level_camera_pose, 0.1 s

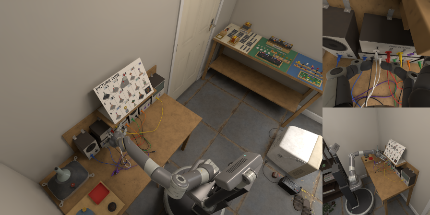R -286 1286 648, -51 69 51, 63 -10 77, 20, tips 0 -23 158, 30 125 156, 0 21 160, -30 125 157. Camera 1460, 6 81 59, 100 -7 0
R429822412449569551563490577020t500500500i500500500m500500500r500500500

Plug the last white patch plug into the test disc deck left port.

R429822412449569551563490577024t500497503m500503503
